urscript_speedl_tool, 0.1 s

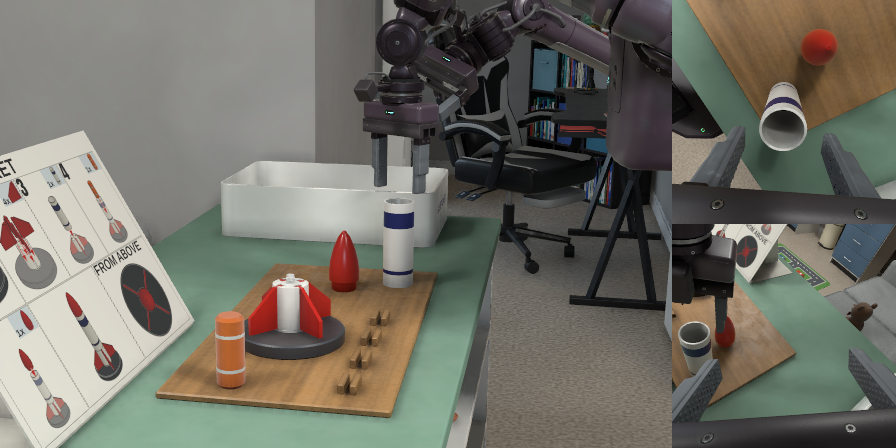R 111 197 1616, -73 52 -44, -64 -32 70, 110. L 96 290 1456, 0 100 -1, -71 0 70, 66. Camera 459, 0 24 97, 100 0 0

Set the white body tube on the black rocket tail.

speedl(in_tool([0.004, -0.001, 0.005, 0.00, 0.00, 0.00]), a=5) # right
rq_move(0) # right
speedl(in_tool([0.006, -0.001, 0.000, 0.00, 0.00, 0.00]), a=5) # left
rq_move(103) # left
